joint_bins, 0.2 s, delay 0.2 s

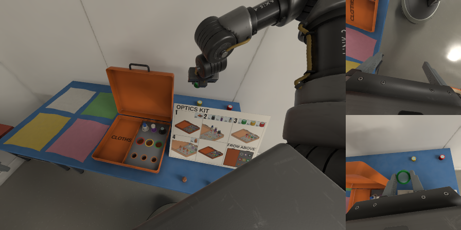R joints 131 39 -130 131 -77 -21 24, 531 -364 331, 57 -30 -76, -46 -89 0, 34. L joints 147 51 -131 139 -70 27 -130, 361 340 345, 0 0 -100, -87 50 0, 110. Torso joints 789. Base. Head -26 49. Camera 121 -33 682, 59 -29 -75, -43 -90 0

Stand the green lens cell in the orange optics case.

126 102 134 125 128 137 151 66 127 128 128 128 128 127 129 255 129 128 128 128 128 128
